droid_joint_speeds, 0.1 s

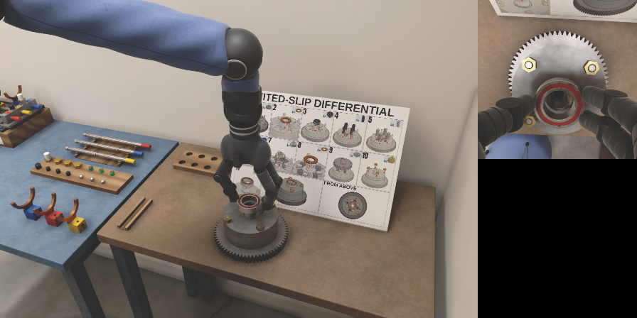R joints 112 5 105 105 68 16 -75, 562 -735 920, 0 -1 -100, -58 -81 0, 50, tips 0 -36 176, 15 36 178, -15 36 178. Torso joints 618. Base. Camera -131 -587 1524, 81 -15 -57, -22 -97 -6

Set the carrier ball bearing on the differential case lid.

[-0.03, -0.01, 0.02, 0.00, -0.01, -0.03, 0.01, 0.77, 0.000, 0.000, 0.000, 0.000, 0.000, 0.000, 0.000, 0.000, 0.000, 0.000, 0.000, 0.000, 0.00]
